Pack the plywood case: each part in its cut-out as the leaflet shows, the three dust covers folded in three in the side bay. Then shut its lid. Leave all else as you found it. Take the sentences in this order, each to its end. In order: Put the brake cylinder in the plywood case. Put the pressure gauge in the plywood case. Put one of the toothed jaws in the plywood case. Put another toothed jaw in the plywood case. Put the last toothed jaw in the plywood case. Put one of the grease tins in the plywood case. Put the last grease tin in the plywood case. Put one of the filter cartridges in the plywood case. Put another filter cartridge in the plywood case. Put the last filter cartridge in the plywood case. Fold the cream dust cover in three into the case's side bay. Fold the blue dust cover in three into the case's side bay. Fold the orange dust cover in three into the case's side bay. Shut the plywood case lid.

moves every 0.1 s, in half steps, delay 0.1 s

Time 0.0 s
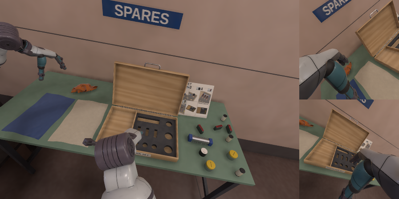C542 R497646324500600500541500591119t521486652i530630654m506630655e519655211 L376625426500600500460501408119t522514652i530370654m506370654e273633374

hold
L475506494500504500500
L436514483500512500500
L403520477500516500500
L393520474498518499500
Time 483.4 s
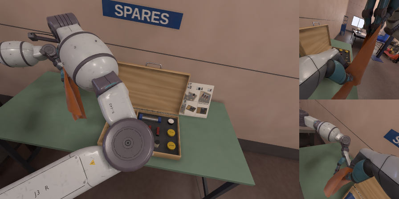C542 R415602401493600496464501593000t521551654i530564655m508561654e499582296 L402644413510568427401500487000t520451654i531437655m508440655e263618415

R504498495500526500500 L502490518509500501500
R502498494501526498500 L503490517509500501500
R502498494500526497500e493470490 L504488518509500501500
R502498494498526499500 L505488516509500501500
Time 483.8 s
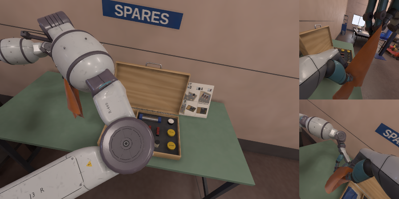C542 R416601400493600497483502598000t521551654i530564655m508560654e499578294 L402641417509572432401500487000t520451654i531437655m508440654e265616415

R502498494498526499500 L505488516509500501500
R504502495498526499500 L505490516509500501500e510480503
R502498494498526499500 L506488519510500500500
R502502494498526499500 L507488517510500500500
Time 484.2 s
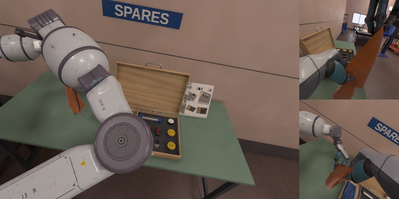C542 R417601399492600497502503600000t521551654i530564655m508560654e498573292 L403639420508577436401500487000t520451654i531437655m508440654e267613416

R500502493498526499500 L505488516510500503500
R500502493500526497500 L508486516510500503500
R502500494500526497500 L508486516512500501500
R502502494498526499500e487476501 L510486517512502501500
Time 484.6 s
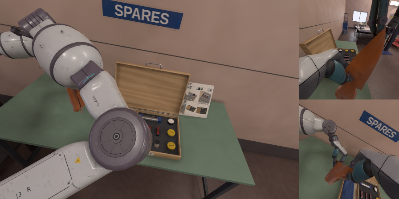C542 R417602397493600498520504598000t521551654i530564655m508560654e496569292 L405637424508581442401500487000t520451654i531437655m508440654e269610416

R502504494498526499500 L512486518512502501500
R502504494498526499500 L514486515510502503500
R502504494498526499500 L514484515510502503500
R504504495498526499500 L514484515512502504500
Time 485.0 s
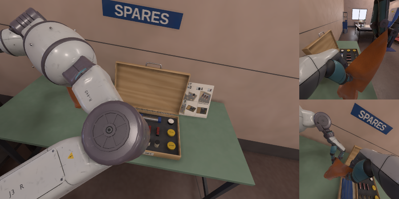C542 R417602396492600498539505592000t521551654i530564655m508560654e494565292 L407634428506585448401499488000t520451654i531437655m508440654e273607417

R505506494498526499500e485478504 L515484516513502502500
R505506494498524499500e485478504 L517484515513502502500
R502506494497524500500e484480508 L518484513513502502500
R502506494496526499500 L518482513513502502500
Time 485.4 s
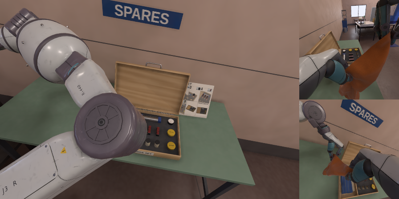C542 R418604395492600498555506583000t522551654i530564655m508560654e491561293 L410631432503590456401498489000t520451654i531437655m508440654e277604418

R504508495496526499500 L521482512513504502500
R505510496498526499500 L519482514513504502500
R505510496498524499500 L521482512512504504500e529472501
R504510495497524500500 L522480511513504502500
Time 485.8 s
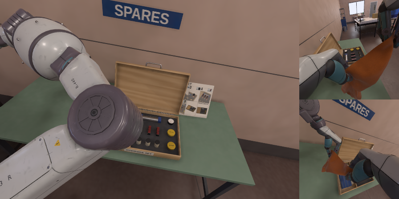C542 R419605394492600498570507571000t522551654i530564655m508560654e488558295 L414627435501593464400497492000t520451654i531437655m508440654e283600419

R505512494496526499500 L523478509515504503500
R505512496496526499500 L523480509515504503500
R506512499497526500500 L523480509515504503500
R506514499497524500500e486488509 L524480508513504502500
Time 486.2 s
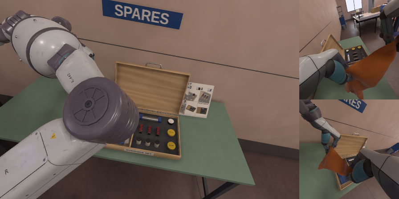C542 R420608393490600498583509555000t522551654i530564655m508560654e485556298 L419622438497597474400495495000t520451654i531437655m508440654e291593419

R508514499497524500500 L523478506515504503500
R508512499497526500500 L523476506516506502500
R508514499496526502500 L522476504516506502500
R510516500496524502500 L522480504515506503500
